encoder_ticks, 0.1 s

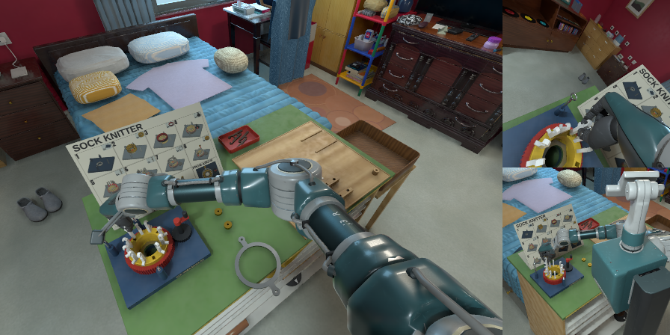R joints 65 10 -88 78 45 -48 33, 567 177 140, 3 3 -100, 70 71 4, 0, tips 15 35 124, 16 56 126, 6 44 67, -10 41 60, -21 41 54. Torso joints 804. Base. Head -20 47. Camera 130 -28 745, 64 -23 -73, -34 -94 0
2784,2159,1047,2934,2564,1506,2427,0,15,35,124,16,56,126,6,44,67,-10,41,60,-21,41,54,804,0,0,2048,1821,2583

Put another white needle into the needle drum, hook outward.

2780,2157,1046,2929,2560,1511,2426,0,16,42,123,17,49,124,6,43,67,-10,41,60,-21,41,54,804,0,0,2048,1820,2583
